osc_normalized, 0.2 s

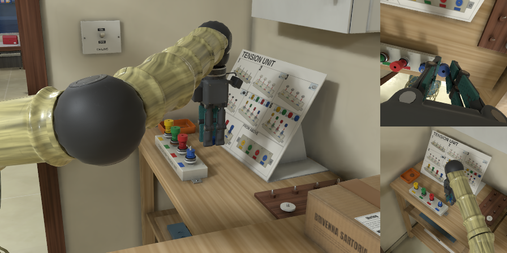R 706 105 82, 1 1 -100, 32 -95 0, 23. Camera 701 -866 443, -5 94 -33, 100 5 0

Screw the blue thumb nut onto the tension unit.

[-0.156, 0.114, 0.022, -0.012, -0.007, 0.667, 1.00]
